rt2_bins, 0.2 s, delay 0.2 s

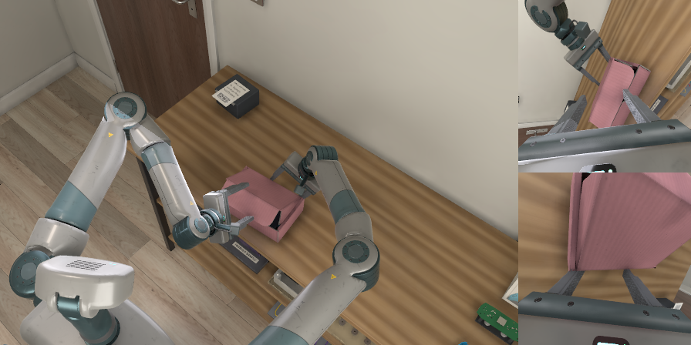R 741 23 48, 0 42 -91, -1 91 42, 90. L 574 50 156, 83 0 -56, -49 -50 -72, 88. Base. Camera -23 -432 1362, 47 34 -81, 58 -82 -1

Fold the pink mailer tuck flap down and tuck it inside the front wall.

0 128 128 128 128 128 128 77 128 128 128 128 128 128 80 128 128 128
